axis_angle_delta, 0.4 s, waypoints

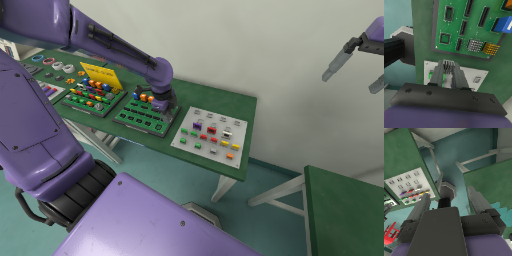R 570 -186 321, 0 0 -100, 0 -100 0, 94. L 404 297 85, 0 -1 -100, 99 13 0, 24. Camera 114 34 541, 51 26 -82, 46 -89 0

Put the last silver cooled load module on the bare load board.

right position: 0.0 -0.1 0.0
left position: -2.5 4.8 -3.0; rotation: 0.85 0.05 -0.52 0.9; gripper: 0.0
